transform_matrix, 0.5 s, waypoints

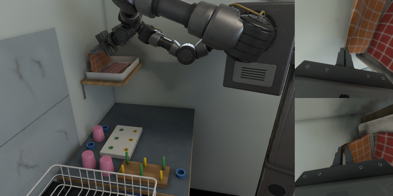R 849 -76 1287, 88 13 -46, -44 -14 -89, 9. L 778 130 1287, 88 14 -46, -44 -15 -89, 3. Base. Camera -3 888 1531, 48 -76 -44, -86 -52 -3
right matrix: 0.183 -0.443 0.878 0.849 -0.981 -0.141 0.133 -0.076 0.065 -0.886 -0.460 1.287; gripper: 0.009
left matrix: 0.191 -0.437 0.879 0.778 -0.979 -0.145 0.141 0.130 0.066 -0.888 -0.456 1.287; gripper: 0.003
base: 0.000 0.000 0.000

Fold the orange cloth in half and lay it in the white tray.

right matrix: 0.185 -0.488 0.853 0.839 -0.980 -0.155 0.124 -0.079 0.072 -0.859 -0.507 1.267; gripper: 0.005
left matrix: 0.194 -0.481 0.855 0.766 -0.978 -0.161 0.131 0.127 0.075 -0.862 -0.502 1.266; gripper: 0.000
